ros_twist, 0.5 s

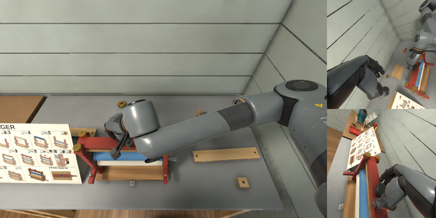R 387 141 292, 0 -1 -100, 60 80 0, 48, tips 17 14 123, 26 79 125, 6 79 124, -13 40 66. L 376 349 609, 1 -1 -100, -82 57 -1, 37, tips 17 -20 124, 26 -74 125, 6 -74 125, -13 -40 67. Base. Head 0 50. Camera 127 -1 770, 64 0 -77, 0 -100 0

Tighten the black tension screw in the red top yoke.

right_twist: {linear: {x: 0.005, y: -0.004, z: 0.000}, angular: {x: -0.01, y: 0.00, z: 1.67}}
right_gripper: {position: 0.048}
right_thumb: {thumb_x: 0.000, thumb_y: 0.000, thumb_z: 0.000}
right_index: {index_x: 0.000, index_y: 0.000, index_z: 0.000}
right_middle: {middle_x: 0.000, middle_y: 0.000, middle_z: 0.000}
right_ring: {ring_x: 0.000, ring_y: 0.000, ring_z: 0.000}
left_twist: {linear: {x: 0.000, y: 0.000, z: 0.000}, angular: {x: 0.00, y: 0.00, z: 0.00}}
left_gripper: {position: 0.037}
left_thumb: {thumb_x: 0.000, thumb_y: 0.000, thumb_z: 0.000}
left_index: {index_x: 0.000, index_y: 0.000, index_z: 0.000}
left_middle: {middle_x: 0.000, middle_y: 0.000, middle_z: 0.000}
left_ring: {ring_x: 0.000, ring_y: 0.000, ring_z: 0.000}
cmd_vel: {linear: {x: 0.000, y: 0.000}, angular: {z: 0.000}}
head: {pan: 0.00, tilt: 0.00}
